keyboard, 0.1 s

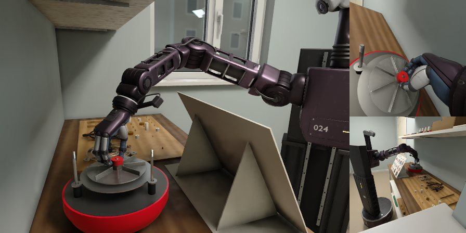R -139 238 503, 4 100 -3, -62 0 -78, 27, tips 11 19 105, 20 59 105, 5 58 105, -9 34 56, -18 32 50. Base. Camera 375, 1 25 97, 100 -2 0

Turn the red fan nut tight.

> x2
